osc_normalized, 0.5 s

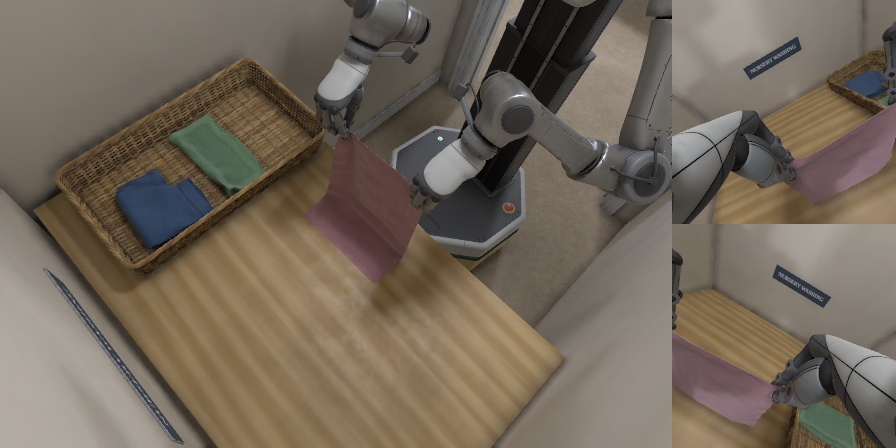R 646 23 274, 1 14 -99, 99 13 2, 0, tips 17 42 136, 27 54 136, 6 51 135, -11 51 132. L 618 227 274, 4 -14 -99, -99 -13 -2, 0, tips 17 -40 136, 24 -54 136, 6 -52 136, -11 -51 131. Base. Camera 1070 496 1089, -31 -34 -89, -80 60 6

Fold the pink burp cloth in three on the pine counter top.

[-0.046, -0.006, 0.181, 0.007, -0.029, 0.000, 0.99, 0.000, -0.001, 0.000, 0.000, 0.000, 0.000, 0.000, 0.000, 0.000, 0.000, 0.000, 0.000, -0.047, -0.008, 0.181, 0.005, -0.028, 0.000, 1.00, 0.000, 0.000, 0.000, 0.000, 0.000, 0.000, 0.000, 0.000, 0.000, 0.000, 0.000, 0.000, 0.000, 0.000, 0.000]
